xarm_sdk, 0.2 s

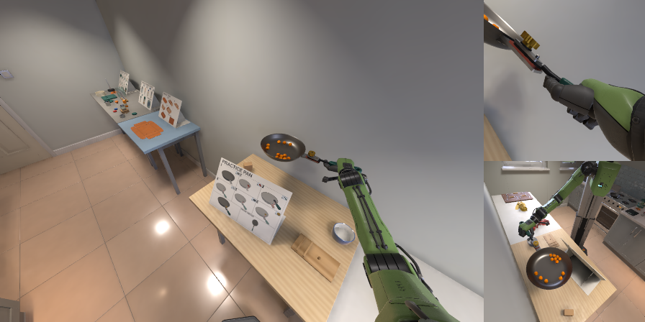R 646 -535 285, 37 -35 -86, 79 -37 48, 0, tips 78 74 75, 19 43 64, 5 40 64, -10 36 57. Base. Head -6 41. Camera 137 -10 847, 75 -7 -66, -10 -100 0
arm.set_servo_cartesian([646.0, -535.2, 284.7, 150.7, 8.1, 60.8])
arm.set_gripper_position(0)
arm.move_thumb(78.3, 74.4, 74.8)
arm.move_index(19.4, 42.8, 63.6)
arm.move_middle(5.4, 39.9, 64.4)
arm.move_ring(-9.8, 35.9, 56.9)
base.move(0.0, 0.0, 0.0)
head.move(-5.7, 41.3)

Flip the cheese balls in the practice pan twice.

arm.set_servo_cartesian([649.8, -534.5, 275.0, 149.9, 7.5, 61.0])
arm.move_thumb(71.1, 86.5, 62.7)
arm.move_index(20.1, 43.6, 63.1)
arm.move_middle(5.4, 39.7, 63.8)
arm.move_ring(-9.9, 37.8, 54.0)
base.move(0.1, 0.0, 0.0)
